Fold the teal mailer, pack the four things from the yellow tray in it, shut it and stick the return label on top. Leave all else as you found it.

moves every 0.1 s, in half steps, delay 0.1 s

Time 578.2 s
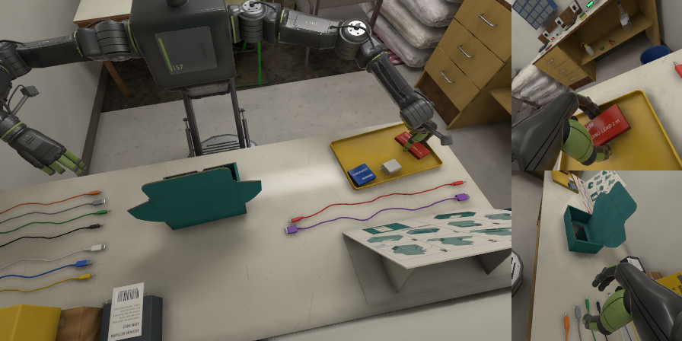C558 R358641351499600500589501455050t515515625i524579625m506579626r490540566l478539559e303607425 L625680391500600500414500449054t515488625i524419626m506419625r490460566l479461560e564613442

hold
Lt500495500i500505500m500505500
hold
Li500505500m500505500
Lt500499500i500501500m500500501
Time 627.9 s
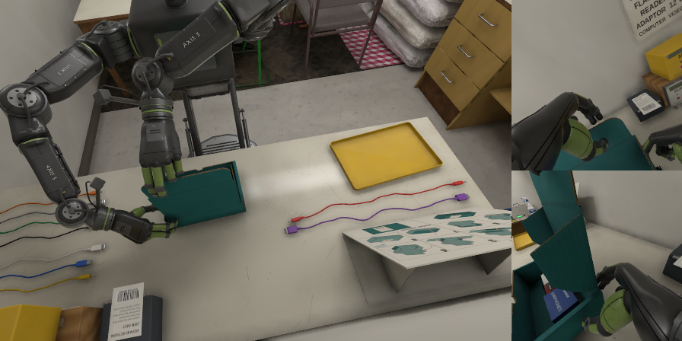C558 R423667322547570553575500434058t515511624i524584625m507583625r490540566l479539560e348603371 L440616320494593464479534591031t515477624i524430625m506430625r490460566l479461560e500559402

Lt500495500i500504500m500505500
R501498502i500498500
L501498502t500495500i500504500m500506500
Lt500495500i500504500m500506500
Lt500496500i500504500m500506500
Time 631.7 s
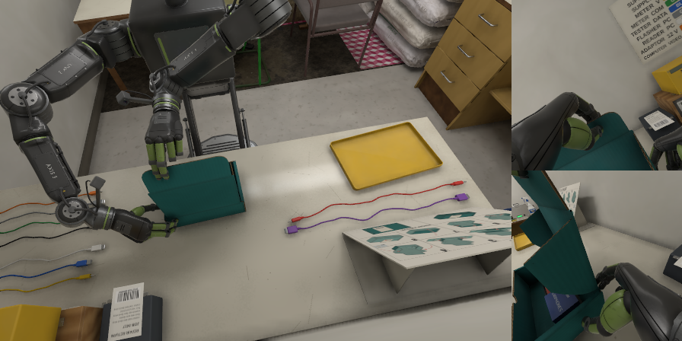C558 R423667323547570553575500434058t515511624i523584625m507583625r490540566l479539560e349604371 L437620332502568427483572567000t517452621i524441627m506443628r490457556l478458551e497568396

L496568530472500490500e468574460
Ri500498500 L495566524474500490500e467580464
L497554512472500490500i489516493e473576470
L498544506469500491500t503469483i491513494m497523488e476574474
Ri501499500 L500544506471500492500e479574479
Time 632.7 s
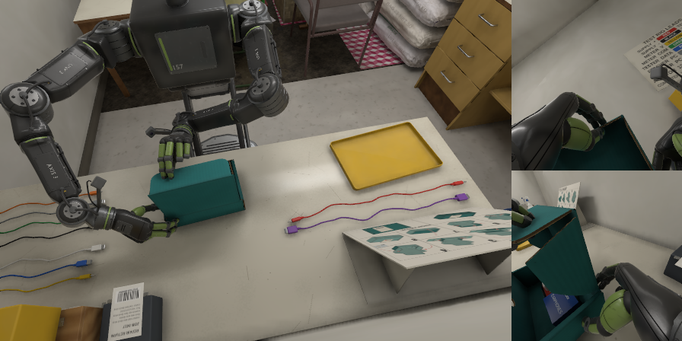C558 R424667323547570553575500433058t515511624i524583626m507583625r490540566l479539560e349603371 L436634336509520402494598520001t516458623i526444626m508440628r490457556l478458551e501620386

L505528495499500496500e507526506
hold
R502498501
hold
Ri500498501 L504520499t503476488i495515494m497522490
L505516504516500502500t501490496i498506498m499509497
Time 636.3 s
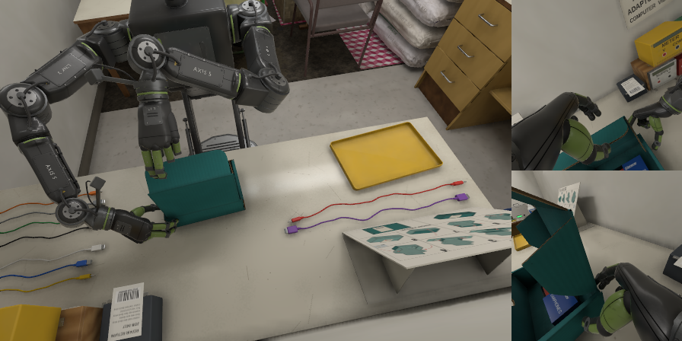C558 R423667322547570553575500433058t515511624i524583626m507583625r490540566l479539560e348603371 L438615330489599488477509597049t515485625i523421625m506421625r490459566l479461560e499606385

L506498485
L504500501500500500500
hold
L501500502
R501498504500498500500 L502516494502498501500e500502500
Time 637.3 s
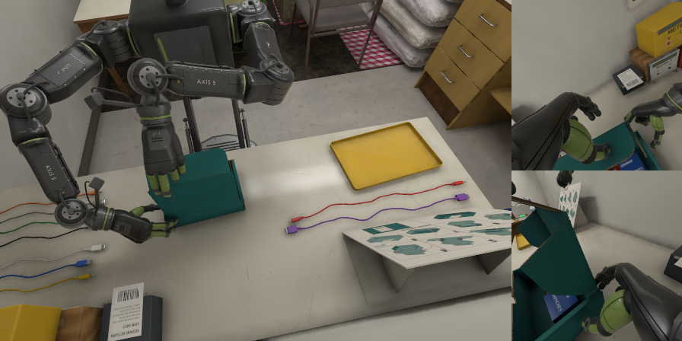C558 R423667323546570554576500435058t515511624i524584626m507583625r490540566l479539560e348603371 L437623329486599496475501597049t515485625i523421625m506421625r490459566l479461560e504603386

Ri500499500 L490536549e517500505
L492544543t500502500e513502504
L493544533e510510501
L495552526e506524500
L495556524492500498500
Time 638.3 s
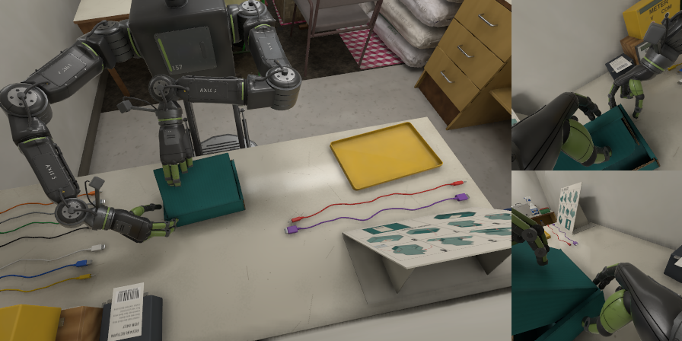C558 R423667323546570554576500435058t515511624i524584626m507583625r490540566l479539560e348604371 L433648346491597479475518595054t515490624i523421625m506421625r490459566l479461560e508611387

Ri500498500 L501514502488500497500t499493499
Lt500492500
Ri500497500 Lt500492500
hold
Lt500493500
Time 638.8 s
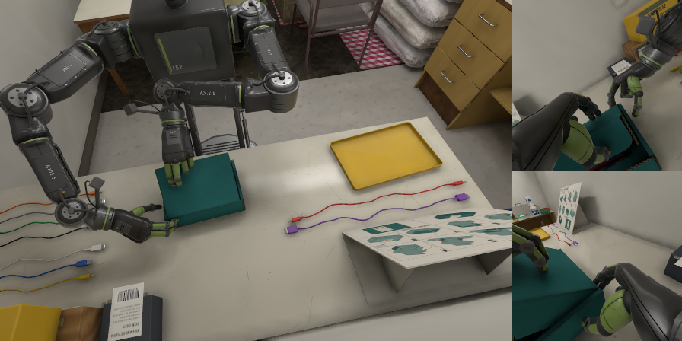C558 R423667323546570554576500435058t515511624i524584626m507583625r490540566l479539560e349604371 L433650346492596473476524594051t515487624i523421625m506421625r490459566l479461560e507612387

Ri500497500 Lr500501500
hold
Ri500496499 Lt499493500
hold
L503506503492500498500
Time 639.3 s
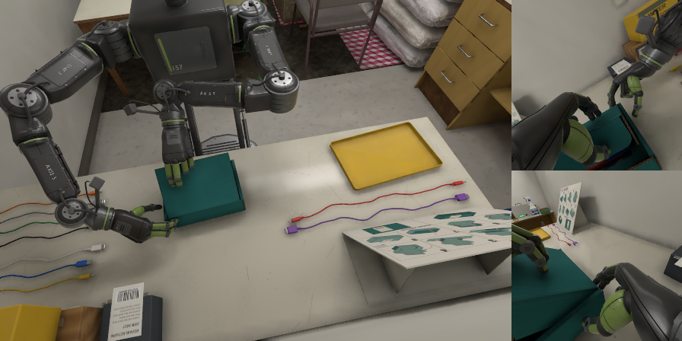C558 R423667323546570554576500435058t515511624i524584625m507583625r490540566l479539560e348604371 L433650346492596473476524594050t515486624i523421625m506421625r490460566l479461560e507612387

L501520511477500493500t500494500
Ri500496500 L499530518467500491500e482514497
L498534522465500490500r500500501e472516496
Ri501496501 L495528524475498493500t499495500e476516495
L495516526496500501500
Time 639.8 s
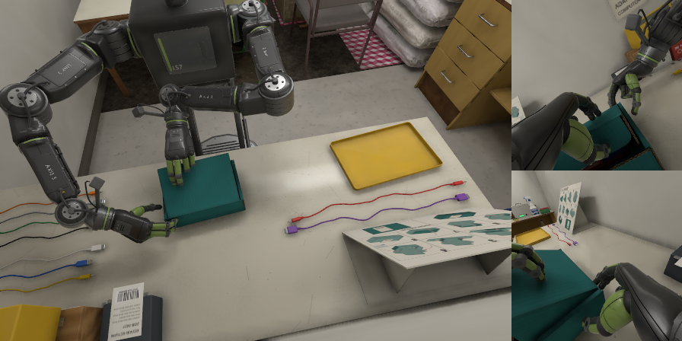C558 R423667323546570554576500435058t515511624i524583625m507583625r490540566l479539560e349604371 L432657350498588453479545586048t516484625i523421625m506421625r490460566l479461560e503616386

L498506522515500504500
Ri500496500 L500502515527498508500t499495500
L500504508533500509500
Ri499498500 L501506504535500510500t500498500m499505500r500500499
L501508502535500510500t500501500m499506500e513502504
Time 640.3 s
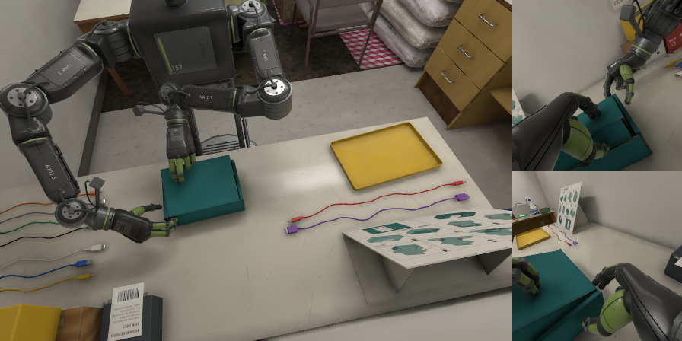C558 R423667323546570554576500435056t515511624i524581626m507583625r490540566l479539560e348603371 L431659354493595471476527593046t514481625i523421625m507417625r490460567l479461560e505619387

Ri499500500 L501512502535500510500t500504499
L501514502531500509500m500505499
Ri500501500 L501518502519500505500t501503500
Ri500502500 L501516502508500502500t501502500
Lm500501500
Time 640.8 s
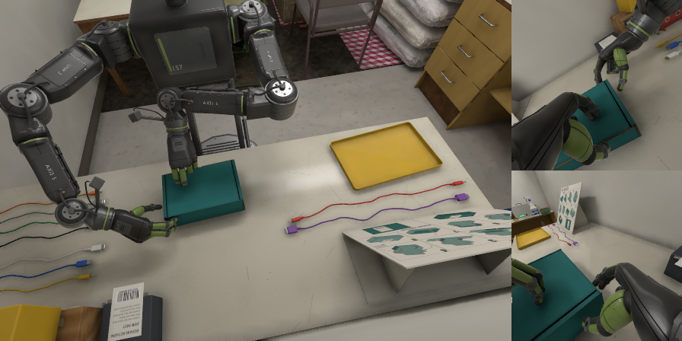C558 R423667323546570554576500435057t515510624i523581626m507583625r490540566l479539560e348603371 L431663355487599496475501597047t515485624i523421625m506423624r490460566l479461560e508621388

L501504502502500501500m500500501
Lm500499501
Lm500498502
R501492498498502501500t500505500i500496500m500495500 L503490503500502500500t500489500i500510500m500509501
R499480489495504503500 L507464504501506498500t500488500i500512500m500510501
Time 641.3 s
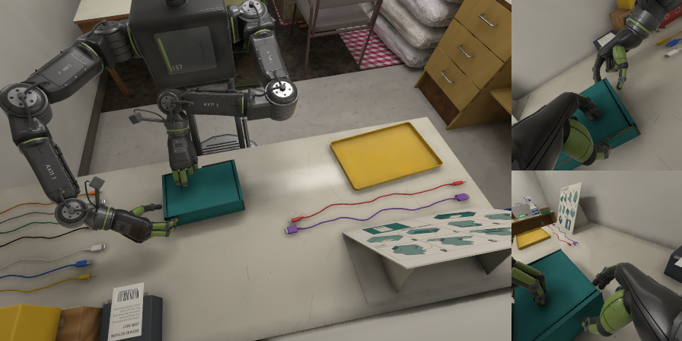C558 R423667323546570554576500435057t515511624i523582626m507583625r490540566l479539560e348603371 L431663355487599496475500597048t515485624i523421625m506423624r490460566l479461560e508621388

R497470482491506502500t500505500i500495500m500495500 L519450505501512498500t500488500i500512500m500511500
R495468482489506501500t500504500i500496500m500496500 L537458508502522494500t500497500i500505500
R494468484489506501500i500498500m500499500 L551472510500532492500t500497500i500503500
R496474484489508501500t500513498i500493499m500494499r500500498l500501498 L557480510501536490500t500499500e573478527
R496478486489506501500t500503500i500497500m500498500r499500500l500501500 L557486510501536490500t501491498i500505499m500505498r500499498l500499498e568482532
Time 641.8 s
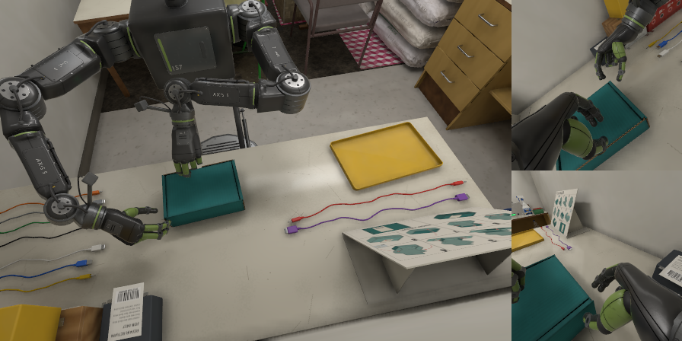C558 R421660317548575545572495431044t515517625i523576626m507576625r490540566l479539560e346598373 L440654357492600499495500600023t515473624i523434625m506435625r490460566l479461560e521614392

R493482488489506501500t500511498i500493499m500493499r500500498l500500498 L556490510500538492500t500498500i500501500m500502500r500499500l500499500e568490538
R494480486487508501500t500495501i500503500m500502501r500500501l500499501 L556492508498538493500t500491498i500504499m500504499r500500498l500500498e567490542
R496488486487508501500 L556496510498536493500t499503501i500498501m500497501r500500501l500500501
R494484486485510502500 L554492509499536496500t500504501i500497501m500496501
R488482482481512503500 L553490505501538498500t500506501
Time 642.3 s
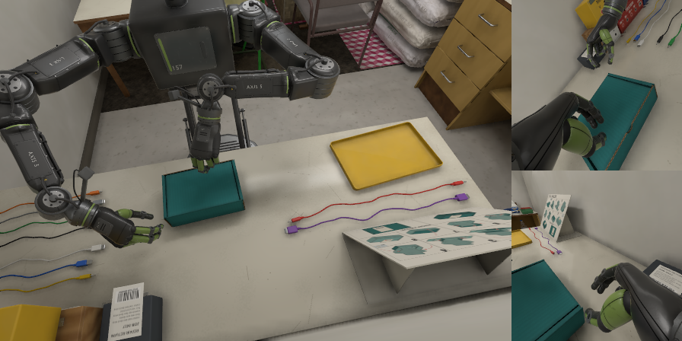C558 R420656312550580532567488427039t515520624i523575625m507575625r490540566l479539559e343595375 L455652359500600500530500595015t515468624i523437625m506437625r490460565l479461559e539612403

R487486482476516504500 L551494502500536500500i500498500
R487488482472518504500 L548494499500534500500m500499500
R483488485469520508500 L542494497500532500500
R482488489469522508500 L538496496500528500500
R484490489471522508500 L535496495500526500500
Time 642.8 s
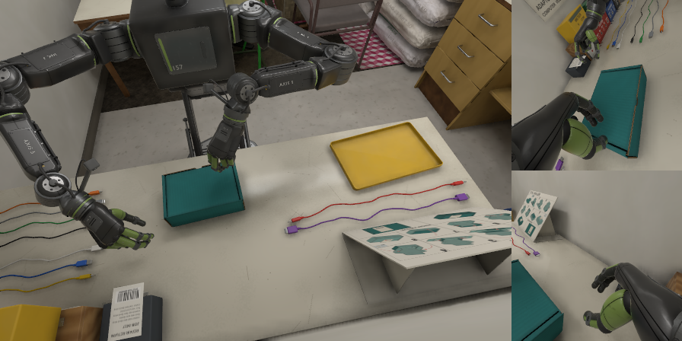C558 R415653306549587503555472421041t515519625i523575625m507575626r490540566l479539559e336591380 L468651358500600500559500581023t515472624i523434626m506434625r490459566l479461560e550612415

R484492489471522508500 L533496495500524500500
R487492488471524508500 L531496492500524500500
R487494488471524508500 L529496492500524500500
R487494488471522508500 L527498491500522500500
R487494486471524506500e494518498 L527498491500522500500
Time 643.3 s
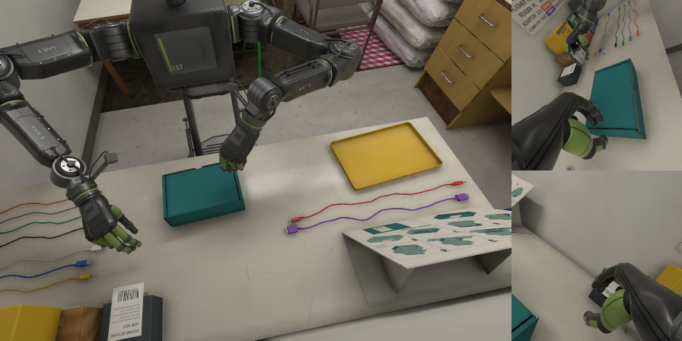C558 R411652301539587468540453421041t515519625i523575625m507575626r490540566l479539559e334587383 L477650355500600500576500565023t515472624i523434626m506434625r490459566l479461560e553613419

R488494482471524506500e491536495 L528496489500522500500
R487498480469522506500e491550493 L527496485498524499500
R490498476468520501500e494558492 L526498480498526499500
R493500473471516498500e498560491 L525498478500524500500
R497506468472510496500t500504499m500498499 L519496483500520500500
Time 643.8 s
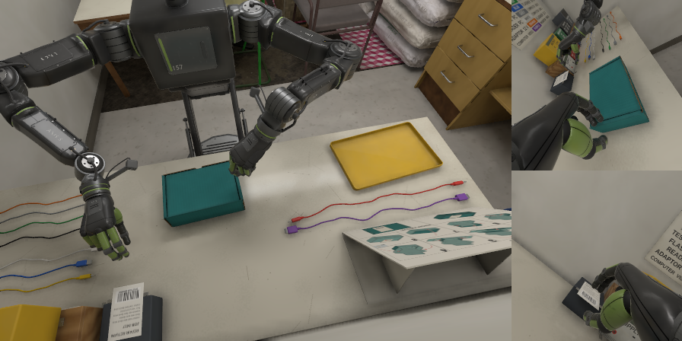C558 R407651294526575439527434430042t515519625i523575625m507575626r490540566l479539559e332600381 L484650351500600500589500546023t515472624i523434626m506434625r490459566l479461560e552615417

R502520465477504493500t500513498i500495500m500494499r500500499l500501499 L510498493
R506536464479500492500t500504499i500499500m500498499r500500501l500501500
R508550463479500492500t501512498i500494499m500494499r500500498l500501499 L499498502500500500500
R508548471483500493500t500495501i500499500m500500501r500500501l500500501e536556483
R506526487
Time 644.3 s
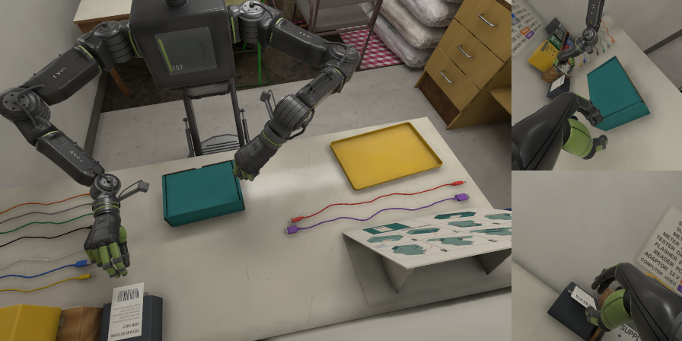C558 R408660283527559424521420444026t516529623i523571625m507570624r490540565l478540559e339616376 L486650349500600500592500540023t515472624i523434626m506434625r490459566l479461560e551615416

Rr500500501
L501498504
hold
hold
hold
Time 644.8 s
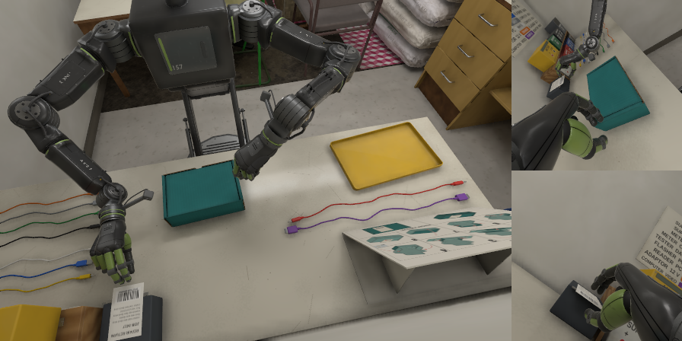C558 R409662282528558423520418446034t515522624i523571625m507571626r490540566l478539560e340617376 L486650349500600500592500540023t515472624i523434626m506434625r490459566l479461560e551615417

L498500499
hold
R499496502 L499500502
hold
hold
R504504478494500498500t500504500i500496500m500496500
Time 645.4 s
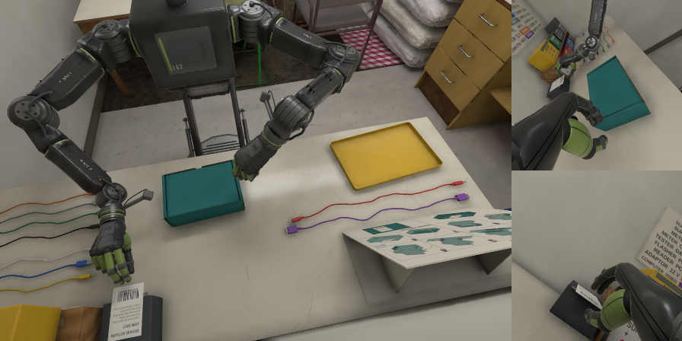C558 R409662282528558423520418446034t515522624i523571625m507571626r490540566l478539560e340617376 L486651349500600500592500540023t515472624i523434626m506434625r490459566l479461560e551615416

R508512459492500498500i500499500m500498499
R508512463494500498500t501512498i500495499m500494498r500500498l501500498
R505504476494500498500t500504499i500499500m500497499r500500499l501500500
R502500492t500510498i500495499m500494499r500500498l501500498
Rt499499501i500501501m500501501r500500501l500500501
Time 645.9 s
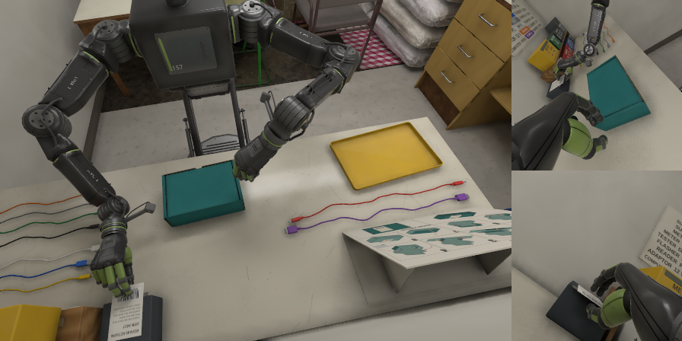C558 R410664273529553420518415450020t516531623i523567625m507565624r490540565l479539559e347622373 L486651349500600500592500540023t515472624i523434626m506434625r490459566l479461560e551615416

R499496502t499495501i500500501
Rt500499501i500497500m500497501
Rt500502501i500495500m500496501
Ri500494500m500495500
Rt500504500i500496500m500495500
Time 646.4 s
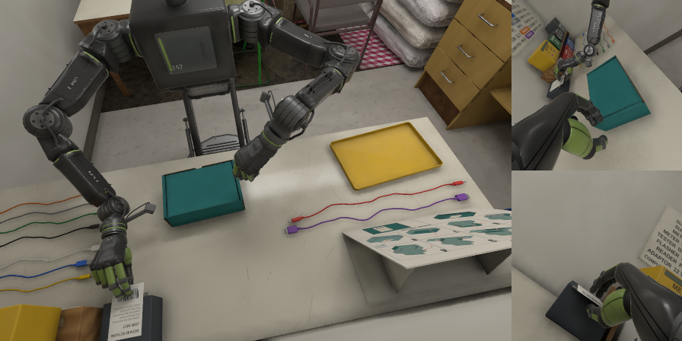C558 R410664273529553420518415450015t515532625i523563625m507562626r490540566l479539560e347622373 L486651349500600500592500540023t515472624i523434626m506434625r490459566l479461560e551615416

Rt500505500i500495500m500494500
Rt500505500i500495500m500495500
Rt500504500i500495500m500494500
Rt500505500i500495500m500494500
Rt500505500i500494500m500499500
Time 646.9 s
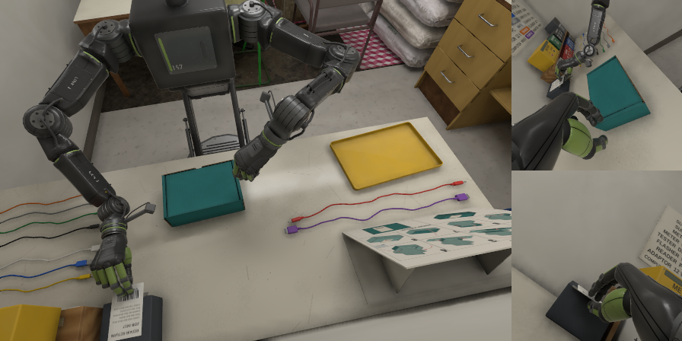C558 R410664273529553420518415450003t515537625i524556626m507555626r490540566l479539560e347622373 L486651349500600500592500540023t515472624i523434626m506434625r490459566l479461560e551615416

Rt500506500
Rt501510496i499496498m499493496r500500499l500500499
Rt502518492i498492496m499489495r500500497l500500497
Rt503524488i497488494m499486493l501500497
Rt502521490i497488494r500500497
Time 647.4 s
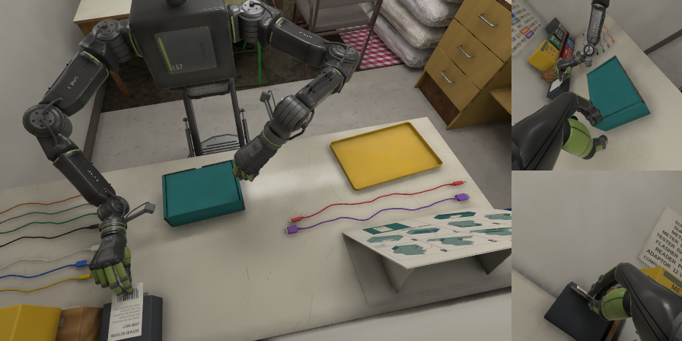C558 R410663273529552420518415451000t516541624i524554625m507554625r490540564l479539557e347622373 L486651349500600500592500540023t515472624i523434626m506434625r490459566l479461560e551615416

Rr500500497l501501498
Rt501520491l501500498
Rr500500497l500500498
R502504507i498490496r500500497l500500498
R501490513m496486493l500500498
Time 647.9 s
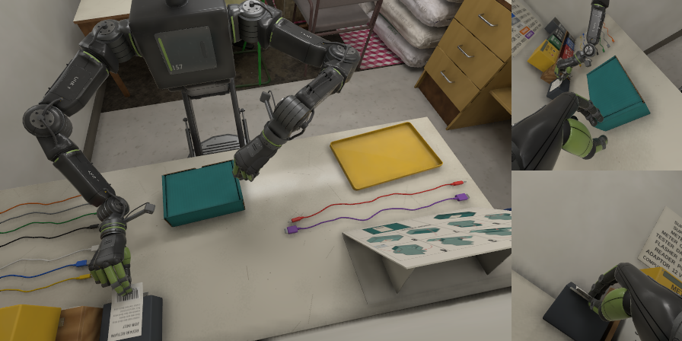C558 R410663273529552420518415451000t516542624i523553625m509554625r490540560l479540554e347622373 L486651349500600500592500540023t515472624i523434626m506434625r490459566l479461560e551615416

R497472524504498501500e478474504
R495446540508498502500r500501498l500501498e459452513
R489422547510500503500e451442519
R489412545508500502500e454436522
R494416544505500504500m496489494r499501499l500501499e460440524 Le499498498
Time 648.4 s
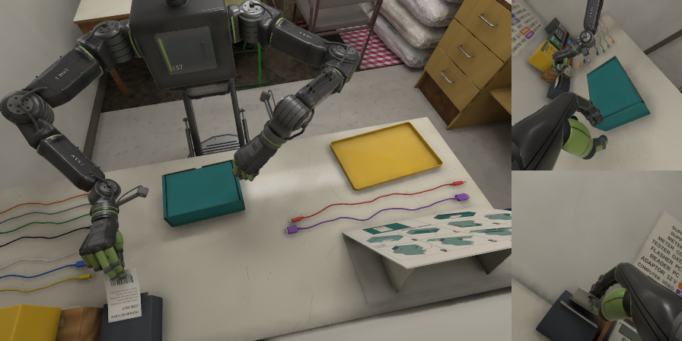C558 R408648283528557423519418446000t516542623i523553625m509552625r491541557l479541552e336610378 L486650349500600500592500540023t515472624i523434626m506434625r490459566l479461560e551615417

R505436557504500501500e469456522
R514466575502498501500e471478523
R530478585500496500500r500502499e481486515
R541484589500496500500e492488506
R550486587500496500500e507492496
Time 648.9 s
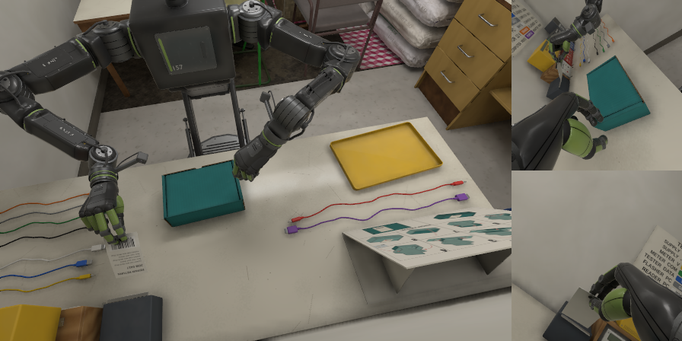C558 R414638303529559425521419445000t515542623i523553625m504552625r490543556l478542551e330602383 L486650349500600500592500540023t515472624i523434626m506434625r490459566l479461560e551614416

R553490584500496500500e515498490
R557496585500496500500e521500483
R560490583500496500500e529498477
R560494581500496500500e539502472
R559498577e555504466
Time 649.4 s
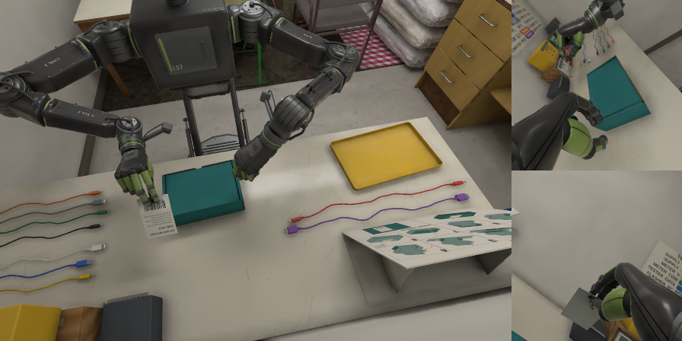C558 R430636326532559426523419446000t515542623i523553625m504552625r490543556l478542551e336602378 L486651349500600500592500540023t515472624i523434626m506434625r490459566l479461560e551615416

R560502573e565510462
R559506569e573514462
R559512563e581520465
R554512553e575524471
R532508532t501519492i498489495e550518485
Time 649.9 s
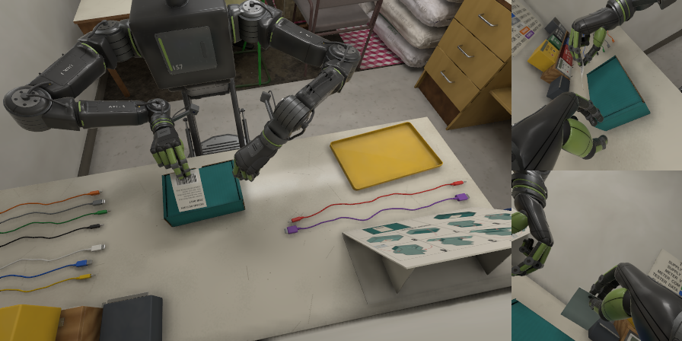C558 R446639343532559426524419446000t515542623i523553625m504552625r490543556l478542551e356606368 L486651349500600500592500540023t515472624i523434626m506434625r490459566l479461560e551614416

hold
hold
R498498501
R497502503 L492500498
R495522511 L467508476
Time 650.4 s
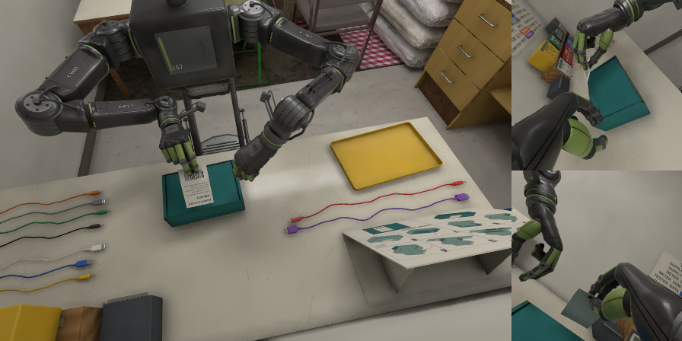C558 R448640344532559426523419446000t515542623i524552624m504552625r490543556l478542551e358607368 L486651348500600500592500540023t515472624i523434626m506434625r490459566l479461560e551615416

R492542521 L438516453
R490548528e513534498 L421520450
R488544534e508544502 L414520459e442502442
R491538533e496558507 L409516470e441498450
R492536527e492562512 L409514476
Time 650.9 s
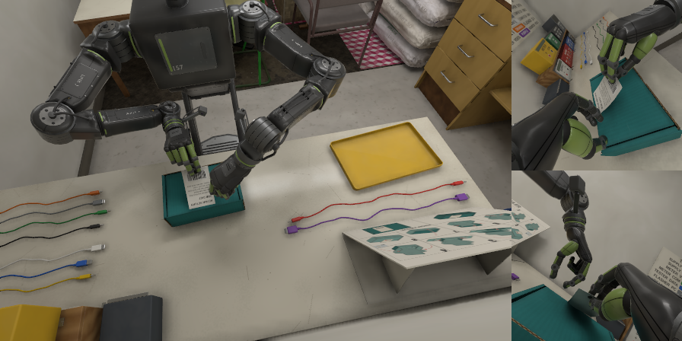C558 R446652352532559426523419446000t515542623i524552624m504552625r490543556l478542551e359619368 L465656337500600500592500540023t515472624i523434626m506434625r490459566l479461560e536616401

R495536519504500501500e488552513 L416518482
R496532513507500504500e491534510 L429518486
R500518508 L456520494
L480520496
L494518500
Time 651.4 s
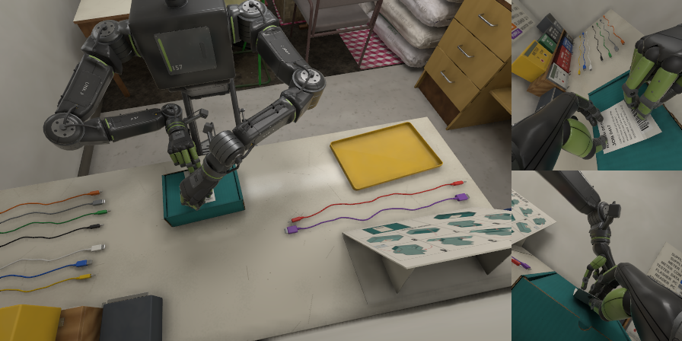C558 R445659354531562428525421444000t515542624i524552624m504552625r490543556l478542551e358627370 L449662333500600500592500540023t515472624i523434626m506434625r490459566l479461560e524618394

L498516501
Rt500520491i496489495 L499512502
hold
Lm500498501
Li501499500
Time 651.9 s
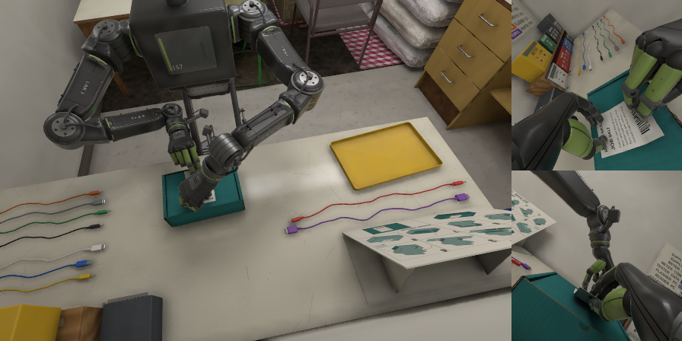C558 R445659355531562428525421444000t514542623i522553624m504551625r490543556l478542551e358627370 L449663333499600500592501540022t515472624i523435625m506435625r490459566l479461560e524619394

Rt501515494i499491496m501491495 L501512502
Rt500505498i500497499m501497499 L501514502m500497501
Rt500499500i500501500m500501500 L501518502
Rt500497500i500503500m499503500 Li500499501
Rt500495500i500505500m499505500 Lt499500501i500498501
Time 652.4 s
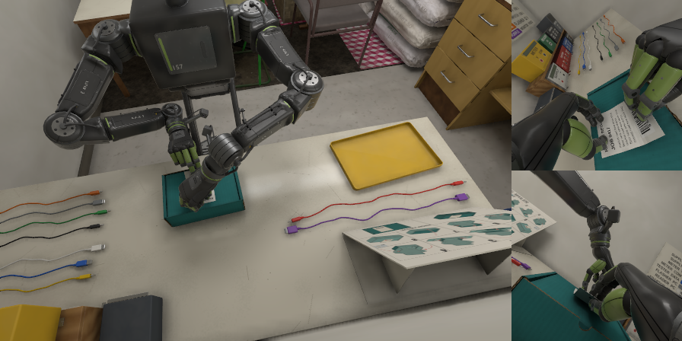C558 R445659355531562428525421444000t514540624i523554625m504552625r490543556l478542551e358627370 L449663333500600499592501540022t515472624i524435625m506435625r490459566l479461560e524619394

Rt500492500i500508500m500509500r500498504l500499504 L501520502m500497501
Rt501491501i501506501m501507501r500499504l500499503
Rt501493501m502505500r500498507l501498506 Lt499501501m500498501
Rt501495501l500499503 L501520502i500498500
R498500499t501497500r500500504l500500503 Lm500499501
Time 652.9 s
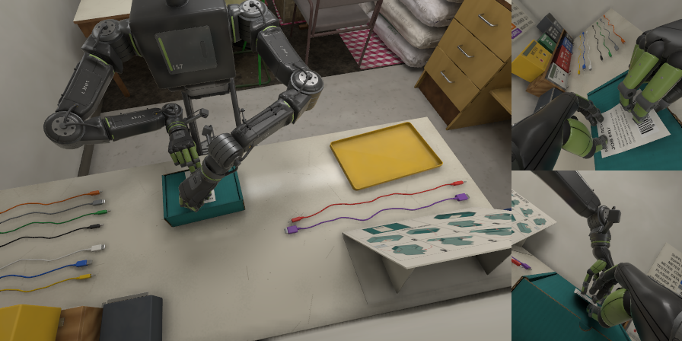C558 R445659355531561428525421444016t515530625i524561625m505561625r490541562l478540556e358627370 L449663333500600500592500540023t515472625i524434626m506433625r490459566l479461560e524619394

R499500498r500500502l500500502
Rt500499500m501500500r500500502 Lt499501500i500501500
Rt500501500
Rr500500502l501500501
Rt499502500
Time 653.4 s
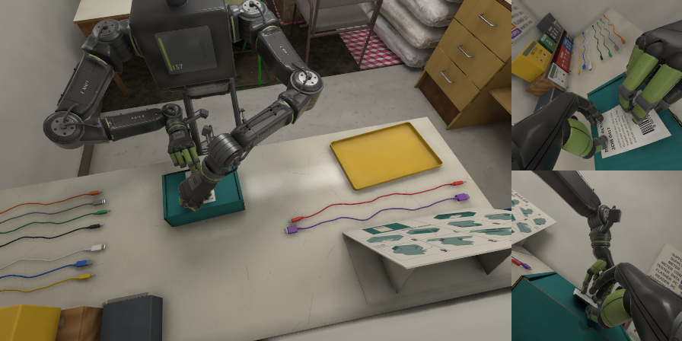C558 R445659354531562428525421444017t516529624i524561625m507561625r490541565l478539559e358627370 L448663333500600499592500540024t515473625i524433626m506434625r490459566l479461560e524619394

Rt499502500
R493494509504494501500t499499500i500503500m500503500
R483484522509486505500t499498500 Lt498501500
R471478521514478508500t499497500i500503500 Li500501499
R457482506518472509500t499497500e403428533
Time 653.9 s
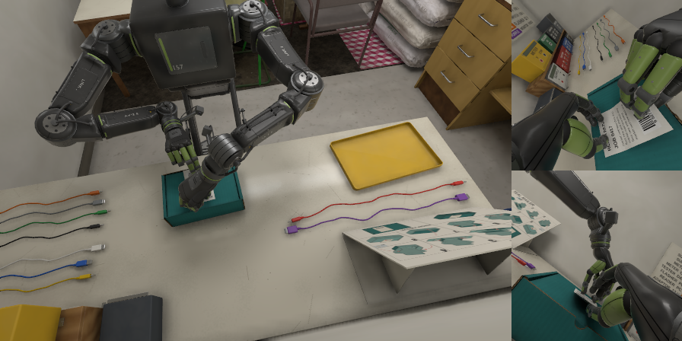C558 R442657356535567434533425442019t515530625i524564625m507564625r490541566l479540559e350621372 L448663333499600500592501540021t518471624i524434625m506435625r490459566l479461560e524619394

R449486490518472509500t500497500e386420549 L505518504i499500500
R446490478518472511500e390428564 Lt494503501m500498501
R450500469518472511500 L505516504t495504501
R460508457516474511500t499499500e426470562
R473516463510482509500t500501500e458496540 L506514502m500497501
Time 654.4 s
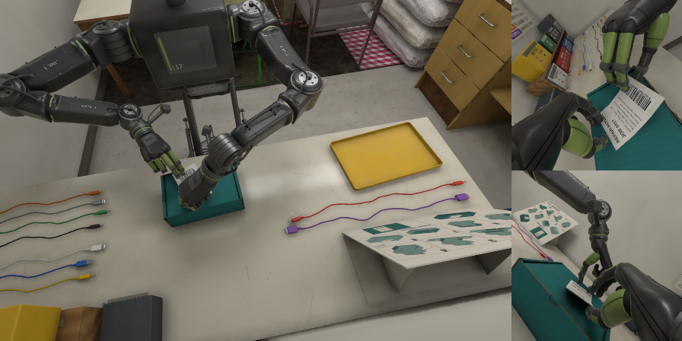C558 R429657350542579455554439443022t515527625i524565625m507564625r490541566l479540559e324606388 L448663333499600499592501540021t516471624i523435625m506434625r490459566l479461560e524619394

R488518482505492505500 Li501499501
R499522498 L506512502
R504522501t500501500 Lt496504500m501497501
R502520501 L504512507t496504500
Rt500496501 L501512517t497504500
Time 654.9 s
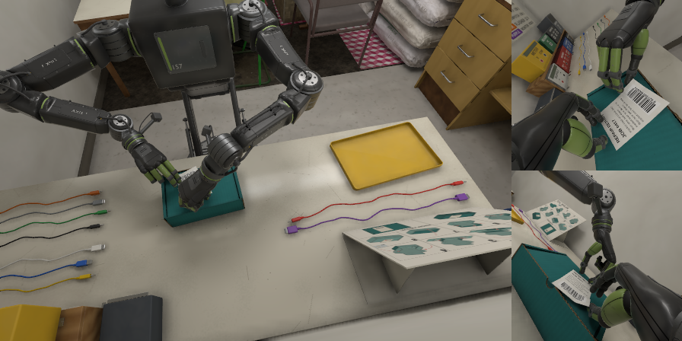C558 R427661348542581459558441444014t515535623i524565625m507564625r490541566l479540559e322608389 L448663333499600499592501540023t513473624i523435626m507433625r490459566l479461560e524619394

R502510499t500492502 L498512530i501498500
Rt500490502 L496512543
Rt499488503 L495512548t502501501m500500501
Rt499487503 L490512551t507501501
Rt498485503 L487512552t512499502
